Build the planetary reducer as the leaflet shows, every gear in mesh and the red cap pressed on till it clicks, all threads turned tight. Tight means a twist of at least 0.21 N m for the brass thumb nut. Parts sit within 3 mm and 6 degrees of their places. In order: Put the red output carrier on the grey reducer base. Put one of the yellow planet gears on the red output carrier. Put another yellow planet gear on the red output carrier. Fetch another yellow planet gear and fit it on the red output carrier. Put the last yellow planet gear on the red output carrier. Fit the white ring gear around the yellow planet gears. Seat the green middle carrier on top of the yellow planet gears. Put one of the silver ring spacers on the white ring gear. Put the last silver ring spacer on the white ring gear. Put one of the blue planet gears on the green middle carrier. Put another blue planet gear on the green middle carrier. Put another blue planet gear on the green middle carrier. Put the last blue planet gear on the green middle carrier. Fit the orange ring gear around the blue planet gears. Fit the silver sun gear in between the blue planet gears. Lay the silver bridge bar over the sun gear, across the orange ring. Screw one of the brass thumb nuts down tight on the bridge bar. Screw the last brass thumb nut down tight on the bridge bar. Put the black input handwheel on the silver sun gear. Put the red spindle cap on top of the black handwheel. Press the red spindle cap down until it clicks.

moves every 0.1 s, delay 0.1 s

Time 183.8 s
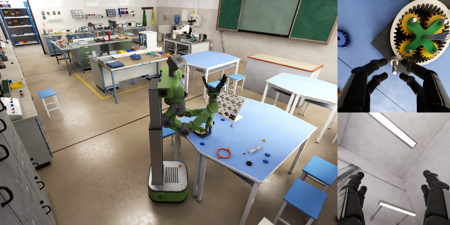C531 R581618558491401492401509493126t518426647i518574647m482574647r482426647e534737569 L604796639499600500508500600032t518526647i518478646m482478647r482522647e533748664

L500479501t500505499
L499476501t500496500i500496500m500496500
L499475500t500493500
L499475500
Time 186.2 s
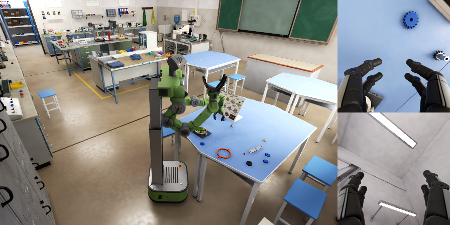C531 R581618559492401492401509493126t518426647i518574647m482574647r482426647e534737568 L643788692499600499592501462053t518535647i518466646m482466647r482534647e568724678

Re501499500 L530512538500531499500e536491522
L529510536500526498500
L522508527500518498500
L514503517501510498500
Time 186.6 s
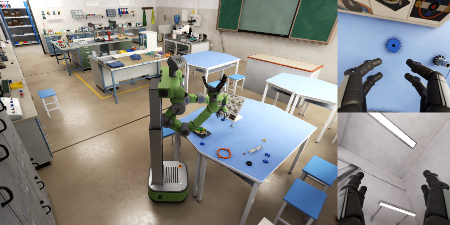C531 R581618559492401492401509493126t518426647i518574647m482574647r482426647e534737568 L655793707498600499567500426053t518535647i518466646m482466647r482534647e583719687

L505501507501504498500
hold
hold
hold
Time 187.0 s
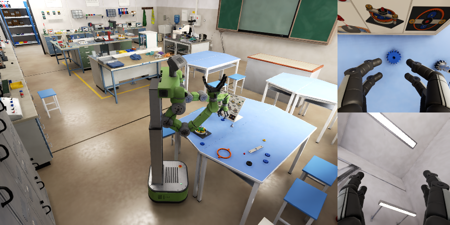C531 R581618559491401492401509493126t518426647i518574647m482574647r482426647e534737569 L659794712500600499560500420053t518535647i518466646m482466647r482534647e587716690

hold
hold
L500499499
hold
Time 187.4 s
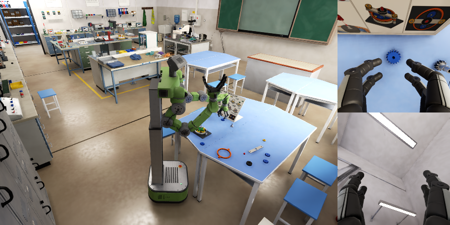C531 R581618559491401492401509493126t518426647i518574647m482574647r482426647e534737569 L660794712500600500560499420053t518535647i518466646m482466647r482534647e587717689

hold
hold
hold
L497506500500505500500
L495512500500509500500
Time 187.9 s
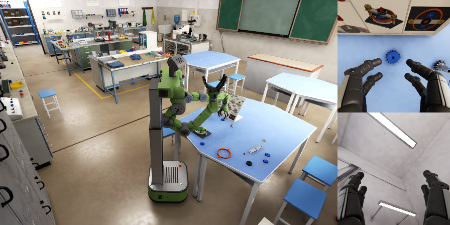C531 R581618559491401492401509493126t518426647i518574647m482574647r482426647e534737569 L660794712500600500560499420053t518535647i518466646m482466647r482534647e587717689

L494516500500511501500
L495514500501510500500
L496512500501506500500
L498509499
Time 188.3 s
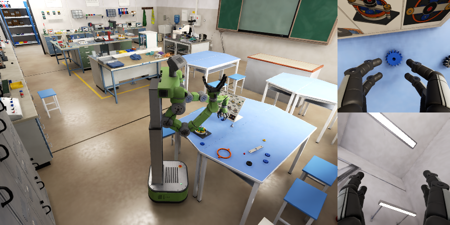C531 R581618559491401492401509493126t518426647i518574647m482574647r482426647e534737569 L658800712500600500548500413053t518535647i518466646m482466647r482534647e587718690

L499506499
L499506499
L499505500
L499503500
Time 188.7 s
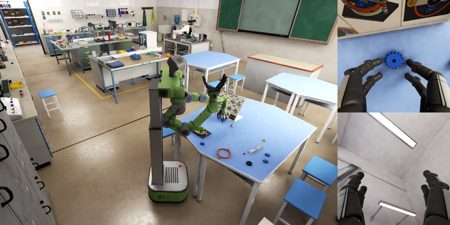C531 R581618559491401492401509493126t518426647i518574647m482574647r482426647e534737569 L658804712499600500547501412053t518535647i518466646m482466647r482534647e587720690

hold
hold
Lt500494500i500505500m500506500r500494500
L499501499500501500500t500489500i500511500m500511500r500489500
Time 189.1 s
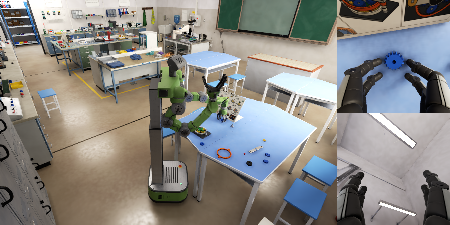C531 R581618559491401492401509493126t518426647i518574647m482574647r482426647e534737569 L658805712500600500547500412053t518535647i518466647m482466647r482534647e588720690

Lt500488500i500512500m500512500r500488500
L498501500t500498499i500503499m500504499r500496499
Lt500496498i500508498m500505498r500495498
Lt500494497i500510497m500506497r500494497
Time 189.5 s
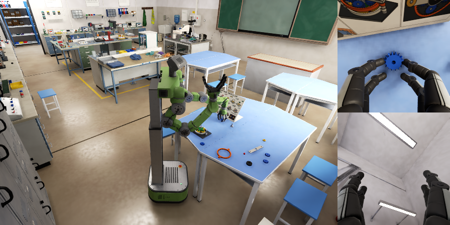C531 R581618559491401492401509493126t518426647i518574647m482574647r482426647e534737569 L658805712500600500546500411039t518528647i518472646m482476646r482525646e588720690

Lt500493498i500509498m500506498r500495498
Lt500492499i500510498m500505499r500495499
hold
hold
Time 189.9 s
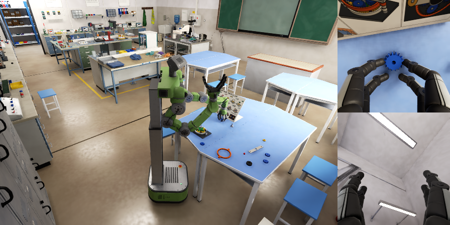C531 R581618559491401492401509493126t518426647i518574647m482574647r482426647e534737569 L658805712500600500546501411038t518526646i518473646m482482644r482518644e588720690

hold
L498496499
L498491499
L499483500500499500500
L499478500500498500500
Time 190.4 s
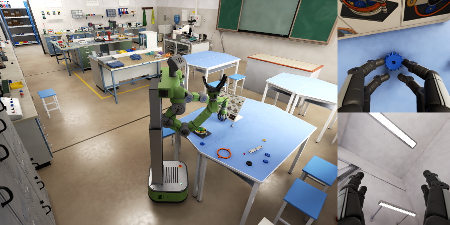C531 R581618559491401492401509493126t518426647i518574647m482574647r482426647e534737569 L658804712500600500546500411038t518526647i518472646m482483644r482517644e587720690

L498473504500496500500
L498471508500494500500
L499474509500495500500
L499480509500496500500
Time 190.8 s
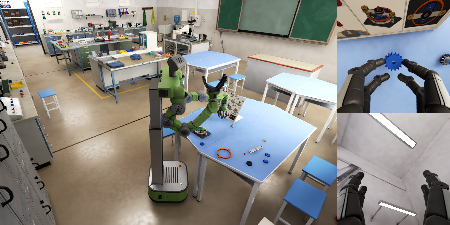C531 R581618559491401492401509493126t518426647i518574647m482574647r482426647e534737569 L658793714500600500551500414038t518526647i518472646m482483644r482517644e585717690

L499488506
hold
hold
hold
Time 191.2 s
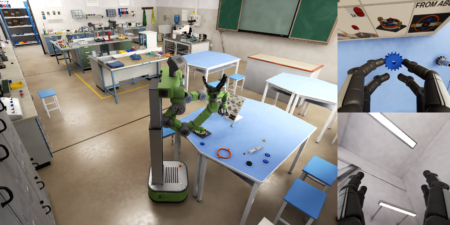C531 R581618559491401492401509493126t518426647i518574647m482574647r482426647e534737569 L658788717500600500554500416038t518526647i518472646m482483644r482517644e585715691

hold
L498499499
hold
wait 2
B499497501
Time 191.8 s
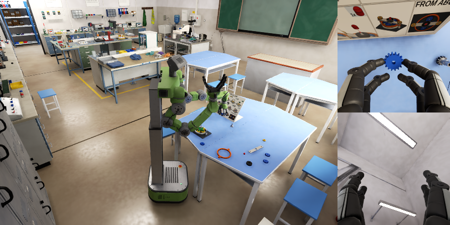C531 R581618559491401492401509493126t518426647i518574647m482574647r482426647e534737569 L658788717500600500554500416038t518526647i518472646m482483644r482517644e585715691

B495489506
B490477512
B485464518
B481454522
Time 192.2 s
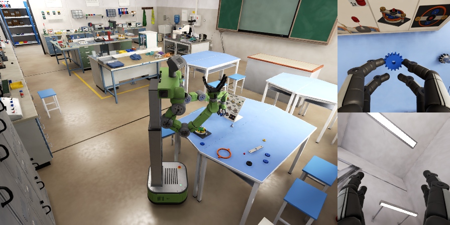C531 R580618556492401492401509491126t518426647i518574647m482574647r482426647e533737565 L653789715500600500556500417038t518526647i518472646m482483644r482517644e582715688

B477446526
B476441528
B475440530
B476441529
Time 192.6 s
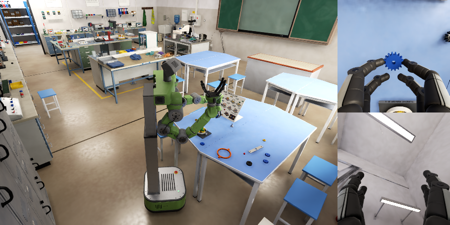C531 R574618537492401491402509484126t518426647i518574647m482574647r482426647e527737545 L635788702500600500562500422038t518526647i518472646m482483644r482517644e568715672

L500500501 B478446527
Le501506501 B481453523
B484462519
Le501505501 B489473513
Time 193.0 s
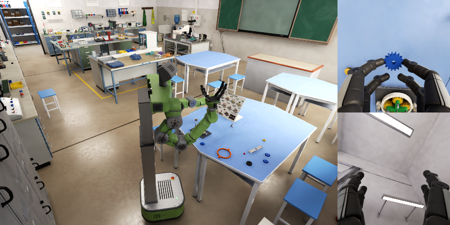C531 R572618520493401490403509476126t518426647i518574647m482574647r482426647e524737525 L620788690500600500568500427038t518526647i518472646m482483644r482517644e554715654

B494486507
B499495503
B504495502
B509488503
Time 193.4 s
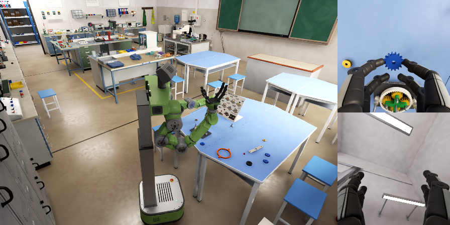C531 R571618517493401490404509474126t518426647i518574647m482574647r482426647e524737518 L616788687500600500569500428038t518526647i518472646m482483644r482517644e550716648

B513480505
B517473507
B521467508
B525462509
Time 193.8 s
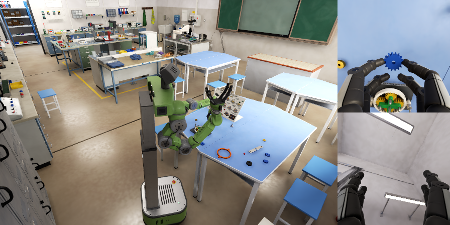C531 R580618511493401490404509473126t518426647i518574647m482574647r482426647e530737512 L622788682500600500570500429038t518526647i518472646m482483644r482517644e555716643

B528458511
B532453512
B535449513
B537446514
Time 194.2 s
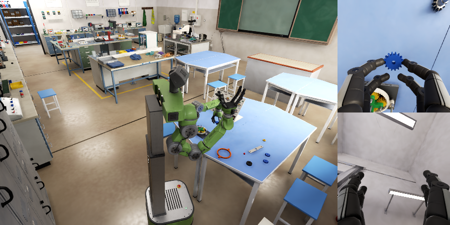C531 R597618499494401490405509470126t518426647i518574647m482574647r482426647e547737499 L633788671500600500573500431038t518526647i518472646m482483644r482517644e567716630

B538443515
B539440516
B540439516
B541438516
